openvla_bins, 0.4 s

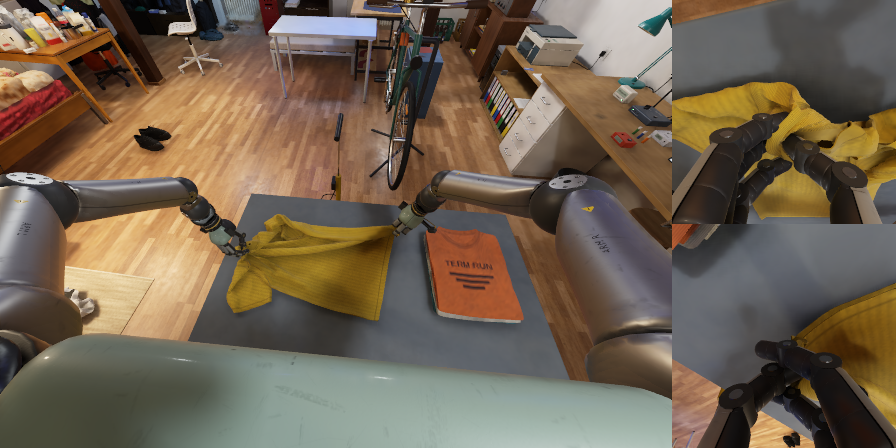R 248 14 907, -22 43 88, -59 65 -47, 0, tips 0 9 139, 23 -15 138, 0 22 152, -23 -14 139. L -352 95 854, 30 63 72, 35 -77 53, 2, tips 0 8 144, 23 -2 146, 0 -12 149, -23 3 145. Base. Head 5 55. Camera 835, 0 -57 -82

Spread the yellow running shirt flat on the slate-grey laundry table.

128 128 128 128 128 128 0 128 128 128 128 128 128 128 128 128 128 128 128 120 128 130 128 130 127 0 128 128 128 128 128 128 128 128 128 128 128 128 128 128 128 128 128
